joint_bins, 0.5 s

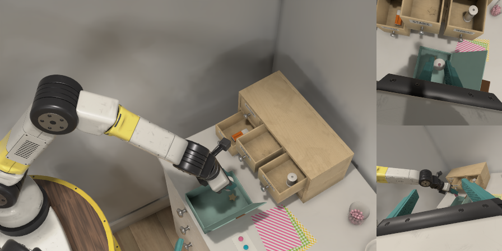R joints 67 6 9 113 65 96 71, 452 -337 1242, 62 76 -18, 69 -64 -34, 110. L joints -33 36 -4 101 145 -31 57, 650 -93 971, 42 1 -91, 1 -100 0, 27. Camera 304 -673 2350, 20 49 -85, 89 -46 -5

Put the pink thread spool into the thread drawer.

128 128 128 128 128 128 128 255 156 166 172 31 126 67 103 44
